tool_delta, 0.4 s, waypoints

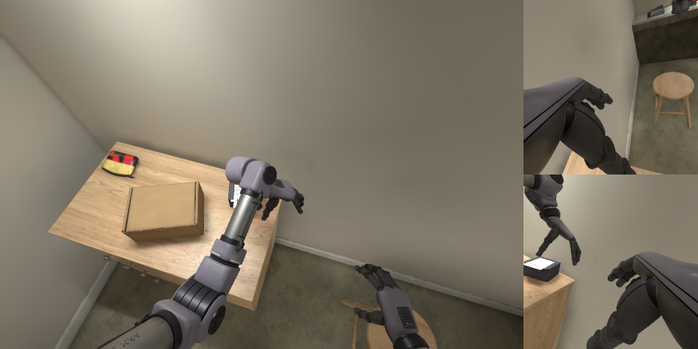R 249 691 83, -30 84 45, 15 -42 89, 88, tips 15 -4 125, 25 98 125, 5 99 126, -15 98 122, -38 93 108. L 65 737 310, 4 97 -25, -96 -3 -28, 96, tips 15 12 123, 26 -104 125, 5 -106 125, -16 -106 122, -40 -102 103. Base. Camera 1765, 0 85 52, 100 0 0

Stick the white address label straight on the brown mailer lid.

R502501501500500500501t500500500i500500500m500500500r500500500l499503498 L498502500500500499500t500500500i500498500m500500500r500500500l500500500 B495487485
